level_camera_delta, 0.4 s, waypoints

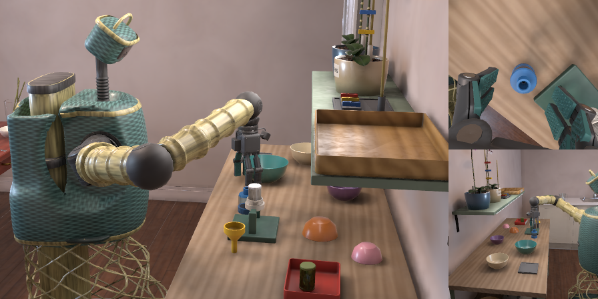R 75 642 1839, 1 100 0, 33 0 -94, 86. Camera 758, 0 29 96, 100 0 0

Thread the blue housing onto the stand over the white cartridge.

R500543500500501500495
